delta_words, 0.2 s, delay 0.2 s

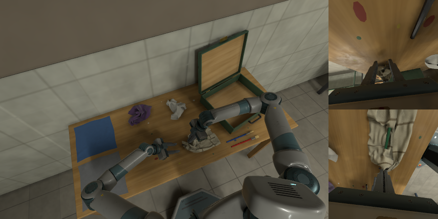R 127 1083 447, -28 95 -10, 36 0 -93, 3. L 36 1141 418, 70 66 27, -34 -3 94, 41. Base. Camera 1168, -3 84 54, 100 4 0

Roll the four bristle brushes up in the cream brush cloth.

R right 50 up 23 away 19 tipnear 1 tipleft 2 open 1 L right 0 B500500500
